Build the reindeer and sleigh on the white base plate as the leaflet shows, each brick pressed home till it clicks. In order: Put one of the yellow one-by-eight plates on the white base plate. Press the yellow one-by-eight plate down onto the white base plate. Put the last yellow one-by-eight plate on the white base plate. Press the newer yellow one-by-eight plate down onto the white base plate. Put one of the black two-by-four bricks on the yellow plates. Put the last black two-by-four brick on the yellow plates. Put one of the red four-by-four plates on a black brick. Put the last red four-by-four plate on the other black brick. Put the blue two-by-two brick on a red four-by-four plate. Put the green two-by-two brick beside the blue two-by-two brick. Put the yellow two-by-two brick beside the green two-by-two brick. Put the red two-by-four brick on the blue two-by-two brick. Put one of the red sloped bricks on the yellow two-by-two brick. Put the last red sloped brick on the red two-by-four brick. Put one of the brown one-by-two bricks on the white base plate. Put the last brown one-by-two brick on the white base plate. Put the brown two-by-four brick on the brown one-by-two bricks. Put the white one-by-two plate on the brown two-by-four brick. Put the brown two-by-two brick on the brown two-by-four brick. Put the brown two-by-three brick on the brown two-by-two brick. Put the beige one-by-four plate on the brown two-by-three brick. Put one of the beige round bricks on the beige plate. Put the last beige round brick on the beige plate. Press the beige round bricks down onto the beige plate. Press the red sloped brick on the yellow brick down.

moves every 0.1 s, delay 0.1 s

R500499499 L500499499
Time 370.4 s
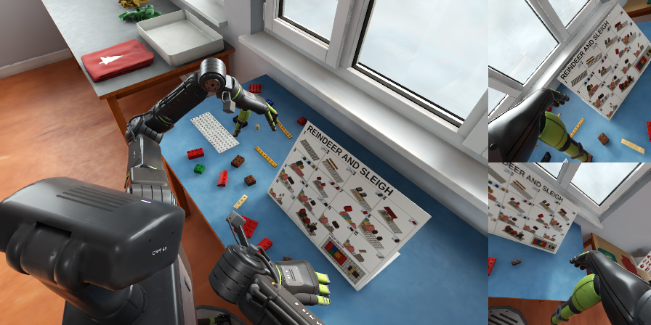C549 R519656297500600500597500524096t515488623i521606624m504606625r487607622l472604602e544601231 L505652411500600499403499476096t515512623i521394624m504394625r487393622l472396602e423650407

Lm500502500
Li498500500m500519499r500511501l500502501
Li496500500m500544485r500542494l502524507
Li495500500m501554462r502563467l506554496
Lm502539457r503549448l507560468
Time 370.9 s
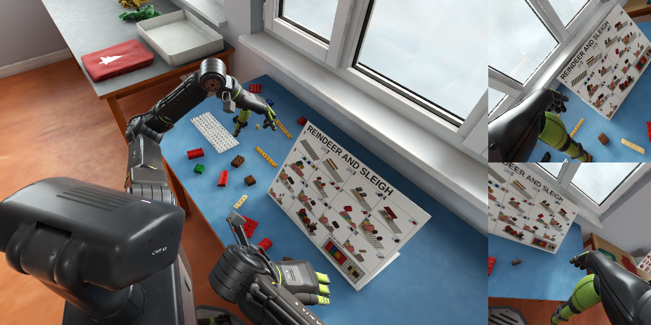C549 R519656297500600500597501524096t515488623i521606624m504606625r487607622l472604602e544601232 L505652411500600499403499476085t515512623i518395624m504430616r487425619l473412608e423650407

Li498500500m502516470l505537455
Lm501504488l501510466
Lm500501494
Lm500500496r500500498l500498495
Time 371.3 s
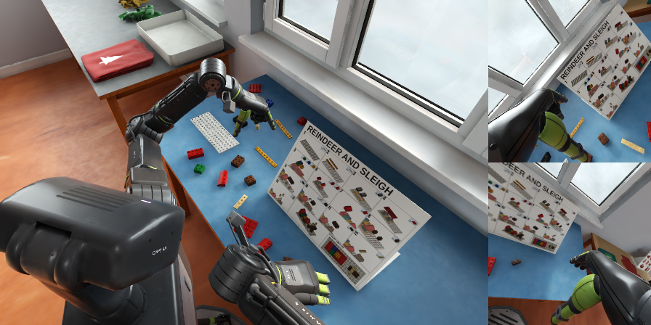C549 R519656297500600500597501524096t515488623i521606624m504606625r487607622l472604602e544601232 L505652411500600499403499476072t515512623i515395624m506456578r490460571l479462564e423650407

Lr500499496l501499497 B501503501
B503512503
Lr500500498l500500499 B507524507
Lr500500499 B510534510
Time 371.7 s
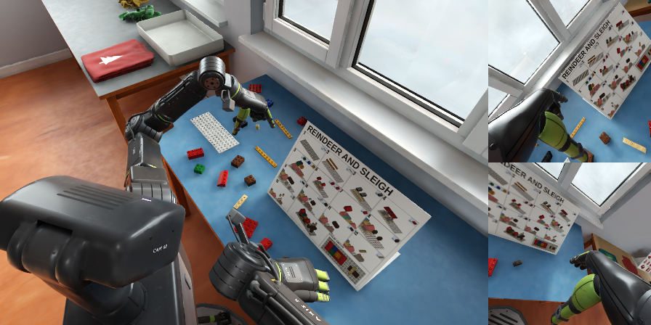C549 R519656300500600500597500525096t515488623i521606624m504606625r487607622l472604602e544601234 L504651414500600500403500476072t515512623i515394624m506456575r490460567l479461560e423650409

B512543513
B513550514
B514553515
B514553515
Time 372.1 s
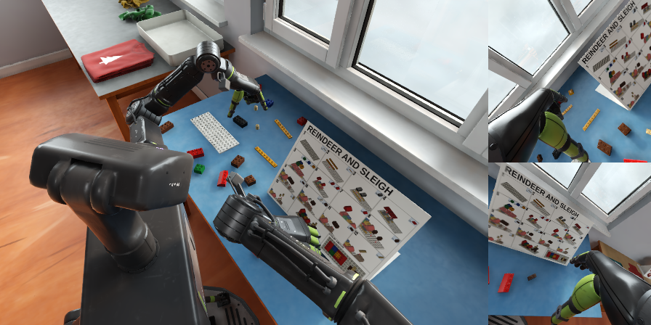C549 R519656324500600500596501529096t515488623i521606624m504606625r487607622l472604602e546601256 L499652437500600499404499472072t515512623i515394624m506456575r490460566l479461560e418650426

B514550515
B512545514
B510538511
B508528508
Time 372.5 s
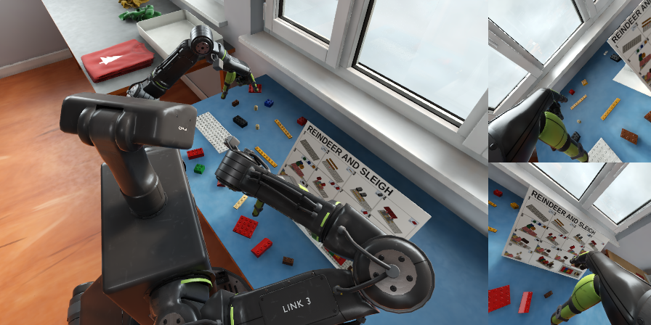C549 R517656349499600499594501533096t515488623i521606624m504606625r487607622l472604602e547601283 L493652462500600499405499468072t515512623i515394624m506456575r490460566l479461560e412650447

B505517505
hold
hold
hold
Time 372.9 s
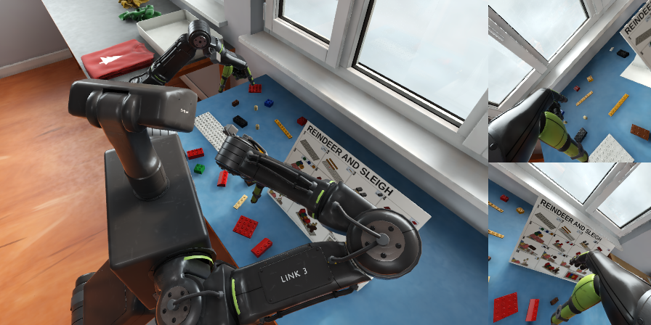C549 R517656356499600499594501534096t515488623i521606624m504606625r487607622l472604602e548601293 L491652468500600499406499467072t515512623i515394624m506456575r490460566l479461560e410649456

hold
hold
hold
hold
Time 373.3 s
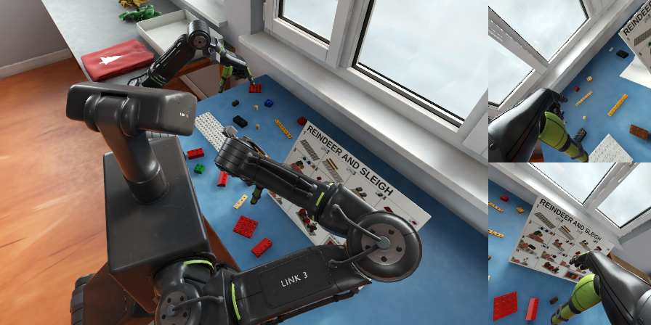C549 R516656356500600500594501534096t515488623i521606624m504606625r487607622l472604602e548601293 L491652468500600499406499467072t515512623i515394624m506456575r490460566l479461560e410650455

hold
hold
hold
L503506496500499500500t500492502i500507502
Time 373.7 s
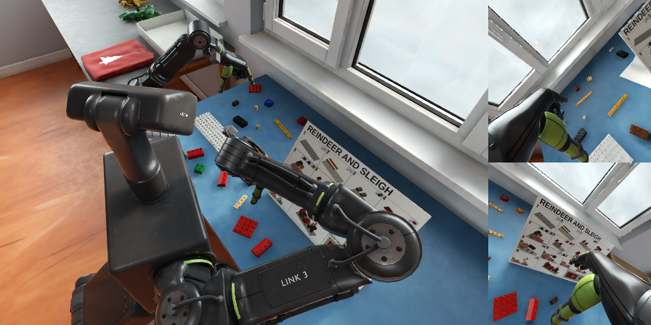C549 R517656356500600500594501534096t515488623i521606624m504606625r487607622l472604602e548601293 L491652468500600499406499467072t515512623i515394624m506456575r490460566l479461560e410650455

L507515493500498500500t500488502i500511502
L511522490500497500500t500488501i500513501
L513526488500497500500t500490498i500511495
L515532486500496500500t500491493i500510490
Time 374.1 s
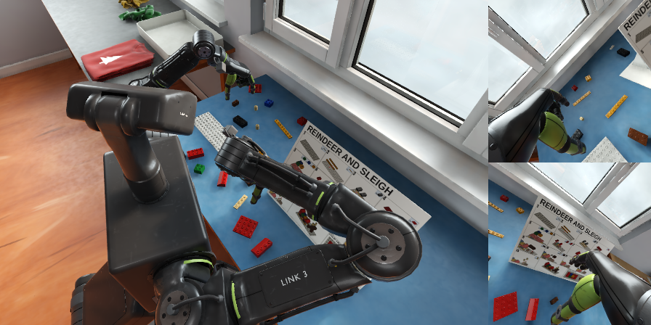C549 R516656356500600500594501534096t515488623i521606624m504606625r487607622l472604602e548601293 L494659465499600499407499464052t515499625i515408626m506456575r490460566l479461560e409651455

L517537484500494499500t500489486i501512483
L518539482500494499500t501490484i501510487
L519541482500494499500t501489489i501510493
L520541482501493499500t501488495i501509499
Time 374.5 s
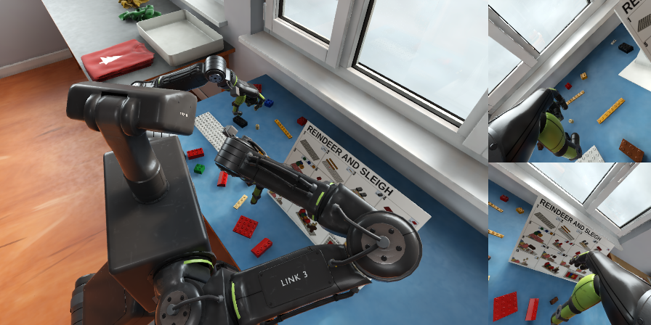C549 R516656356500600500594501534096t515488623i521606624m504606625r487607622l472604602e548601293 L502676458500600499410499456030t516485610i516424608m506456575r490460566l479461560e408652454

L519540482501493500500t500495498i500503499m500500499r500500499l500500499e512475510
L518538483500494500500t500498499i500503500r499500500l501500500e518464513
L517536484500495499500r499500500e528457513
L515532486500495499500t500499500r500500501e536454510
